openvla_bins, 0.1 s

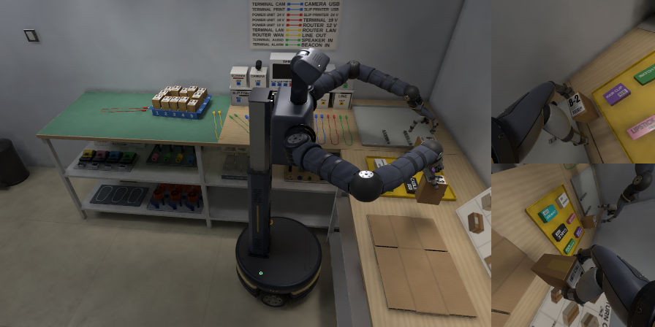R 727 71 1250, 48 81 33, 20 -47 86, 49, tips 15 15 124, 24 80 125, 7 78 125, -10 42 56, -22 42 51. L 894 -168 1639, 2 78 62, -99 -6 11, 89, tips 15 5 124, 24 -99 125, 6 -99 126, -10 -40 66, -21 -40 59. Base. Camera 1091, -3 -78 -62

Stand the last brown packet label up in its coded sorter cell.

140 120 138 128 130 132 90 128 128 128 128 128 128 128 128 128 128 128 128 128 128 128 140 126 131 128 128 128 237 128 128 128 128 128 128 128 128 128 128 128 128 128 128 128 128 128 128
